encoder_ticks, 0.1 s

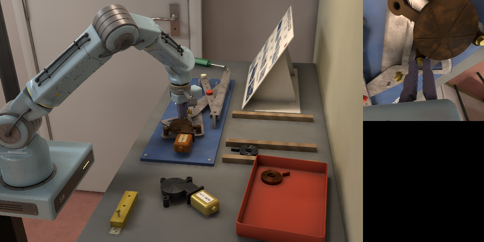R joints -8 46 46 100 -58 61 -83, 472 324 53, 0 0 -100, -66 -75 0, 9. Torso joints 572. Base. Camera 769 -1006 727, -19 87 -46, 98 20 -4
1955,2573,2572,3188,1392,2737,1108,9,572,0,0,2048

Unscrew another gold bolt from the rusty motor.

1971,2584,2597,3188,1366,2752,937,0,572,0,0,2048
